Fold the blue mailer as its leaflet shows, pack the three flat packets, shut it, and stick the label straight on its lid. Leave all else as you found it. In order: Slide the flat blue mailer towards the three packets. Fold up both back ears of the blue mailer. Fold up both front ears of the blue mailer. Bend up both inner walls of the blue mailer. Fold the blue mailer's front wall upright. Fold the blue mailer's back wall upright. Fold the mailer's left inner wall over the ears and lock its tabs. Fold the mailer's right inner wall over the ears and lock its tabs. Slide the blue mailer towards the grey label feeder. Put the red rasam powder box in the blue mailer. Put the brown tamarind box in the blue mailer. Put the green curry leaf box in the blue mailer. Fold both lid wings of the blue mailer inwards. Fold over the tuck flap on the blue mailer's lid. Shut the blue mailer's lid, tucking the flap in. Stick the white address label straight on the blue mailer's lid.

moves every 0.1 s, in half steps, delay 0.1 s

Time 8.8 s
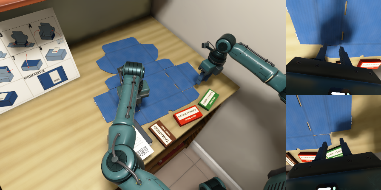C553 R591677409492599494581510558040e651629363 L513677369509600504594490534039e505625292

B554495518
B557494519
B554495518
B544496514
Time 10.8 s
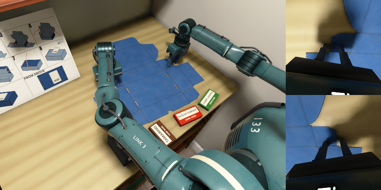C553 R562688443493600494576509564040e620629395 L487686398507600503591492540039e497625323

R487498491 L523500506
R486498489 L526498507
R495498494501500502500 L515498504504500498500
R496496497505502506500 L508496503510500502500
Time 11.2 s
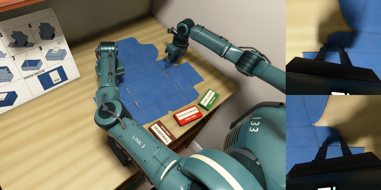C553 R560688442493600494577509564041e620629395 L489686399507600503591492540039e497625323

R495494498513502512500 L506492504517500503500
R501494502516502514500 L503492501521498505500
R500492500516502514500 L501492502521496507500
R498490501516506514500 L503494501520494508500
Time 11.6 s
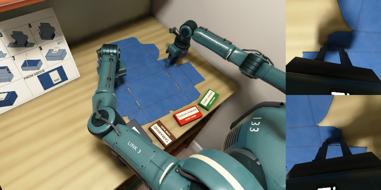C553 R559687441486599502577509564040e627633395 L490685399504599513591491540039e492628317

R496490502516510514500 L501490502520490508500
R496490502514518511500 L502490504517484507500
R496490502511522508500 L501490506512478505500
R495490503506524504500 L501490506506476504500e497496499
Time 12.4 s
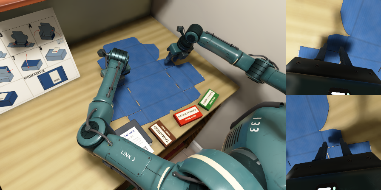C553 R557682442478596519588511546040e635637395 L491680401492596528580489559039e488629311

R480466488482494509500 L520466512500506478500
R474470484479490506500 L526470516497510477500
R467476479479486502500 L532476520492512479500
R462486474479484497500 L537488524487516482500
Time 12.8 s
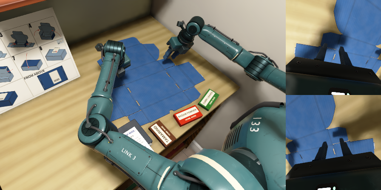C553 R554675440473596508587521545040e631634395 L494674404506596528579478557039e489627313

R461500472477482494500 L540498522484518486500
R461510472479486495500 L540508522487514487500
R462514474485492496500 L539512523489506488500
R463516476489496501500 L536516522497502490500
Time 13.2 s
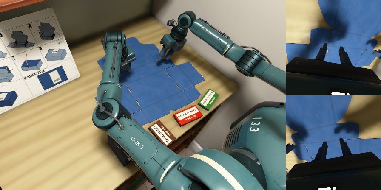C553 R546674435475596489582527550040e618629395 L503673409520596517582474551039e497623324

R465518480494498505500 L535518520503500492500
R469524482496500509500 L530526519505500493500
R471532483496502509500 L527532518505500493500
R478532488 L522534513504500496500
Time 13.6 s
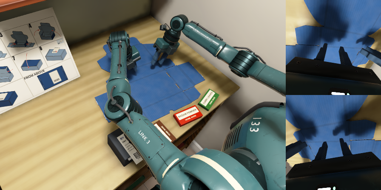C553 R538678430473595483580532550040e612629392 L510676413527595517581468550039e504624329

R484528490 L513528509504498500500
R493518495 L507516505
L503508501
R500502500
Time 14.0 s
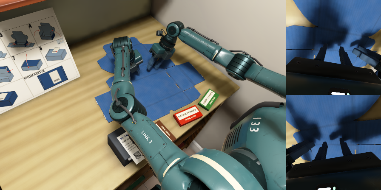C553 R535684428471594482580534549040e609630390 L513682415528594520580466550039e507626330

hold
R500502500 L500500500
hold
hold
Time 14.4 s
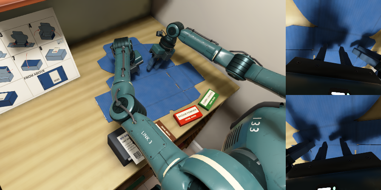C553 R535684428471594483580534549040e609631390 L513683415528594520580466550039e507627329

R500496500 L498498501
R509478504501498497500 L491478496496502502500
R520458512505500493500 L481458489494502505500
R533452521509500487500e517474521 L468452480490500512500
R544458525511500481500 L458458470488498517500
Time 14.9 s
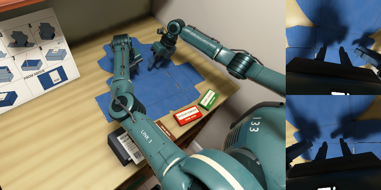C553 R537680429473595484581532550040e611629391 L511678414526595517581468549039e506624330

R549452522509504482500 L457446459488496515500
R552444514507510487500 L470432450490490512500e445478467
R555444502506514490500 L511440447494488510500
R555456488505514488500 L553464449493488508500
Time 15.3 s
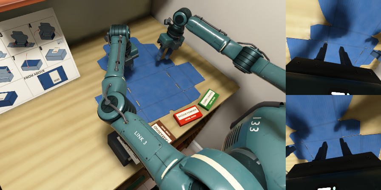C553 R546669433483598491585519549040e617625395 L503667406516598511582481555039e497620325

R549474477504512489500 L570484458491488509500
R540488473504512491500 L561492469493488508500
R524498481504508494500 L537500484496492504500
L512500494
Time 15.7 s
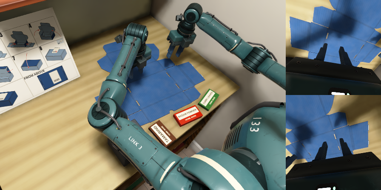C553 R557663430490599496590511541040e627627398 L515661397508599507578489562039e494622321

L502502499
hold
hold
hold
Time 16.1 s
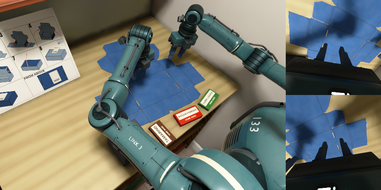C553 R558663429491600497591510540040e627628398 L516662396507600506577490564039e494622321

R497498499
hold
hold
hold
R509522522500494500500 L466516504500506500500
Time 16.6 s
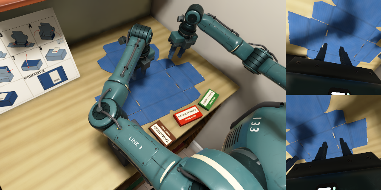C553 R557663429491600497591510540040e627628398 L516662396507600506577490563039e494622321

R518544545500488500500 L429534507500512500500
R523562560497484499500 L403550507498514501500
R521564559500484500500 L400554506498516501500
R517564547500484500500 L411558505501516502500
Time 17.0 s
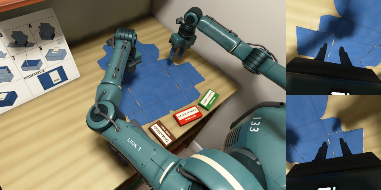C553 R561672438492600495587510548040e627628397 L502669398508600505581491557039e493623320

R512562532500484500500 L428558505501516502500
R505556515500484500500 L456558502501516502500
R501548506502484499500 L480556501500516500500
R500536500502486499500 L496546500500516500500
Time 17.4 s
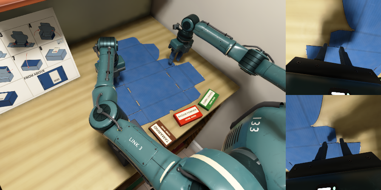C553 R563684444492599494581510557040e623629396 L489681398508600505588490547039e494624321

R500524500500486500500 L498530501501514502500
R500512500 L500516500501508502500
L500506500
hold
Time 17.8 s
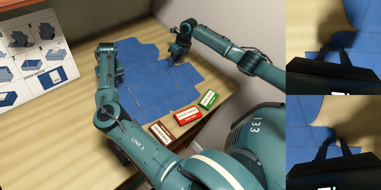C553 R563688444493600494577509563040e621629395 L489686398508600504591491540039e496626322

hold
R490504494 L510502506
R482502491 L517500512
R481500489 L518500513
R487500493502500504500 L511500508
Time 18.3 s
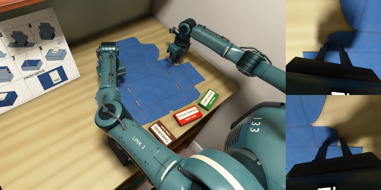C553 R562688443493600494577509563041e621630395 L491686399508600504591491540039e497626323

R493498495506500508500 L504498504508500503500
R494494496511500512500 L504494504516500505500e467508465
R494490496514502515500e551518503 L506492504521500507500
R494488496517502516500 L508490503521498507500
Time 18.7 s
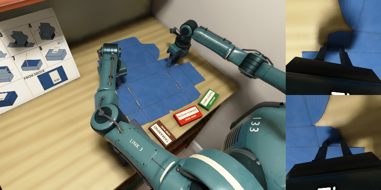C553 R561688442489599500577509564041e625632395 L491686400504599510591492541039e495627320

R495488498517506516500 L509490504521494507500
R492490497515510517500 L507490505521490505500
R490490498513516513500 L506488508518486504500
R490488498510522511500 L506488508513480504500
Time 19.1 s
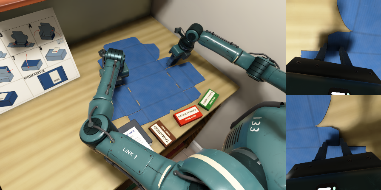C553 R561686442479597513579509560041e634636395 L491684400497597524589491545039e489629313

R489486501505524506500 L506488508508476503500
R489484501500524504500 L506484508504476500500
R487476497496518504500 L507478510504482494500
R486470494491512509500 L511470512505488488500
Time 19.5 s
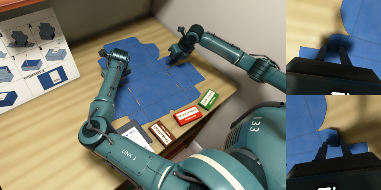C553 R560683443479596520588509547041e636637395 L491681401491596527581491558039e488630311

R479464490486502512500 L518466513504498480500
R475464486479496513500 L523464515502504477500
R468468480477490507500 L530470519497510477500
R463476476477488503500 L536476522492512479500
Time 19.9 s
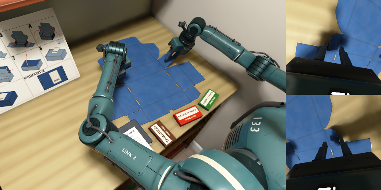C553 R556676441473596510587520544041e634635395 L494675404503596529579480559039e489628313

R458488470477484498500 L544488525487516479500
R458500470478482496500 L544498525485518483500
R459506472479486495500 L542506526486514485500
R461512475483492497500 L539512523489508488500
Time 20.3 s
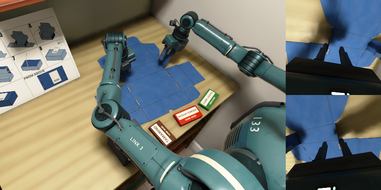C553 R548674436475597492583526550041e623630395 L503673409518597518582475551039e495624322

R463516476487496502500 L538516521497502490500
R464520478492498506500 L536520522503500492500
R469526482496500509500 L530526520504500491500
R474532484496502509500 L527532518505500493500
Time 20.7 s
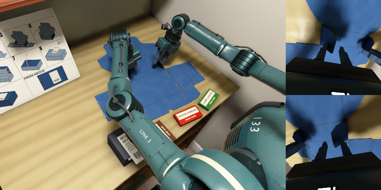C553 R540677431474595483581531550040e613628393 L510676413526595516581470550039e504623329

R480534488 L520534512504498496500
R484530490 L513530509
R491520496 L507518505503500501500
L504508503
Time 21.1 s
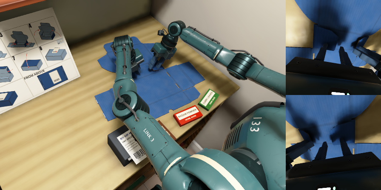C553 R537684429471594482580534549041e610630391 L514682416529594518580466550039e508625331

R500502500
L500502500
hold
R500502500 L500502500
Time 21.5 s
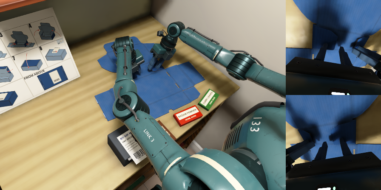C553 R536684429471594482580534549040e610630390 L514683416528594519580466549039e509625331

hold
R500500500 L498500501
R509480504501500497500 L491480496497500504500
R520460512504500494500 L481460489494500505500
R534452523509500487500 L467452479490500512500
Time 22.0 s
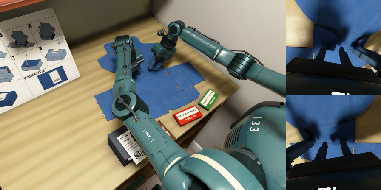C553 R538682429472594483580533549040e610630391 L513680415527595518581468550039e508625331

R542458526511500481500 L457456472488500517500
R549452522509504482500e531478522 L458444461490496516500e453478477
R551442512507510487500 L470432450492490511500e440482465
R555444502506512490500 L511442445491486509500e450492463
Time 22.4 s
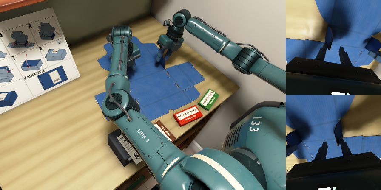C553 R546672434483598489584520549040e615626394 L505669408517598512582480553039e502621328

R553454489506512490500 L553462449493486508500
R550474479505514488500 L570482458493488508500
R541488475504512489500 L561492469493488508500
R524496481503508492500 L538498483494492505500
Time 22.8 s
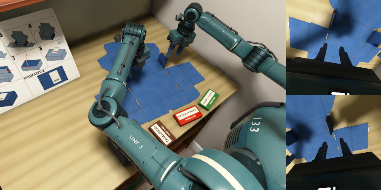C553 R557663431489599495590512542040e626626398 L514662399509599508578488562039e494621322

R509500491
L502502499
hold
hold
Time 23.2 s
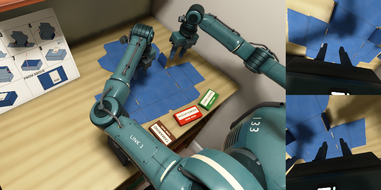C553 R559663429492600496591509540040e628627398 L518662397507600506576491564039e495621322

hold
B499501500
B498506500
B498513500
B497520500
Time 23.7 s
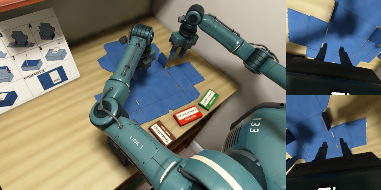C553 R558663428491600496591509540040e628627397 L517662396507600506576491564039e494621322

B496526500
B494531499
B494534499
B494535499
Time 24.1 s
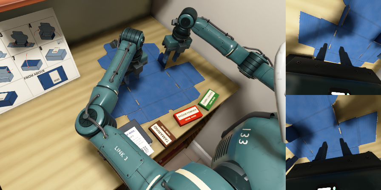C553 R550663421491600496591509540040e620627391 L508662389507600506576491564039e487621315

B494535500
B494534500
B494531499
B495527499
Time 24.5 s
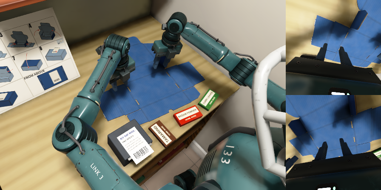C553 R538663411492600496591509540040e609627381 L497662379507600506576491564039e475621306

B496521499
B498514500
B499507500
hold
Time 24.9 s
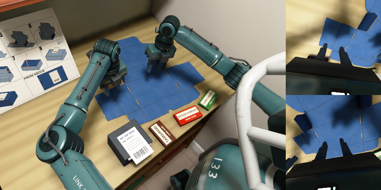C553 R532663406492600496591509540040e602627374 L491662374507600506577490564039e468621300

hold
hold
hold
R506502499 L504502498
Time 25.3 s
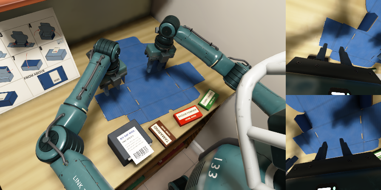C553 R533663406492600496591509540040e602627374 L491662374507600506577491564039e468621299

R539508498 L520510486
R577516497 L539520471
R606522496 L554528461
R616524495500502500500 L561532456500502500500
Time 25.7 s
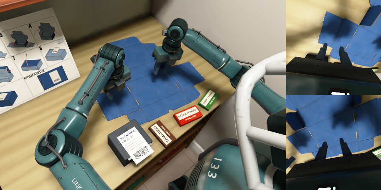C553 R543666405491600496591509540040e610630374 L497665370507600506577491564039e468624298

R621524495 L561534456
R621524495 L557536458
R621526495 L549542464499500498500
R614528494 L536546473
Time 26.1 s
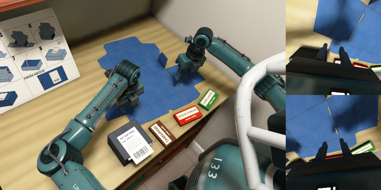C553 R568671404491600497592510539040e633634371 L509672361507600506577491563039e468631294

R597540496e590488466 L521550485499502498500
R572552497e568490470 L510548493
R542558499 L504542498
R515556499 L500534500
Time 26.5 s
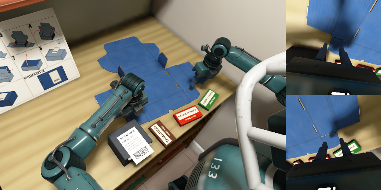C553 R586680403491600496592510539040e652632364 L513682359508600506577490562039e469637292

R502546499500502500500 L500524500
R498534501 L500518500
R500518500
hold
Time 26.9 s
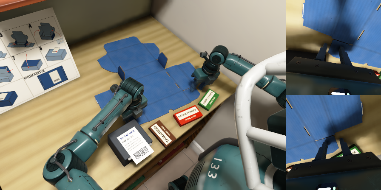C553 R587688403491600496592510538040e654634362 L513686359508600506577490562039e470639291

hold
R489502492 L508502507e504494507
R480502488 L513502513
R480502488 L513502513
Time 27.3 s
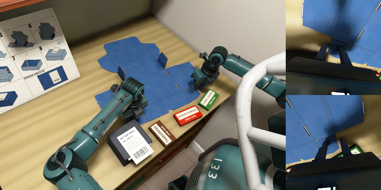C553 R586688402491600496592510538041e653635362 L514686359507600506578491562039e470638292

L508502507499502498500
R494500496492498497500 L507498505495502494500
R494496496482498496500 L507496505489502488500
R492494497479498495500 L507492505486502485500
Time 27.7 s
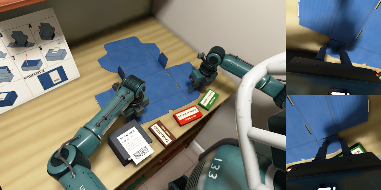C553 R585688402494600493592508538041e651635363 L514686360509600502578492562039e472638294

R491492496479498495500 L506490504486502485500
R493492495479494493500 L508490503485506483500
R492490493479488493500 L508490503485510483500
R492490493482482496500 L511488504487516487500
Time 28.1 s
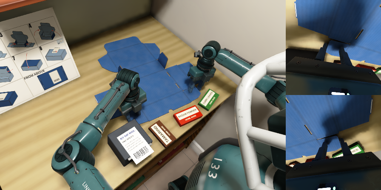C553 R585687401500598479591508540041e645636366 L514685360519598490579491561039e474637297

R491488491487478496500 L513486503491522491500
R493488490492476497500e484488513 L512486501495526494500
R491486491496476502500e495482512 L512484501500524496500
R489478492497480508500e505480509 L513478504505518493500
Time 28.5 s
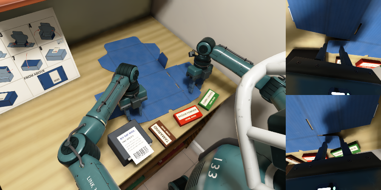C553 R585685400508596473585508553041e639634369 L515683360520596480587492549039e477634300

R484470490496488513500 L519470506511512490500
R478466488496496520500 L523466511516504487500
R472466485499502525500 L528464515520498486500
R466472481502508526500 L535470520521492489500
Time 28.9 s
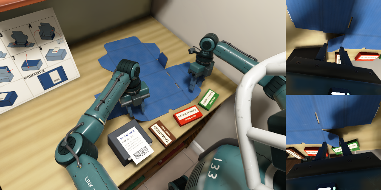C553 R583678399501596472580516558041e641631370 L517676361524596486589484542039e476633300

R460478478505512524500 L541476524524488495500
R456492475511516521500 L545490527524484499500
R456498475513518518500 L543498528523482502500
R457504477513514516500 L542506526520488504500
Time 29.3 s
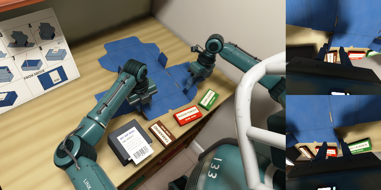C553 R575675395484597479582524551041e646632367 L525673366526596504585475547039e475634299

R460510478509508513500 L540512522517494503500e514506506
R462516479504502512500 L538516521511498499500
R465520480498500510500 L535520520508498494500
R469528482496500509500 L532528520504500491500
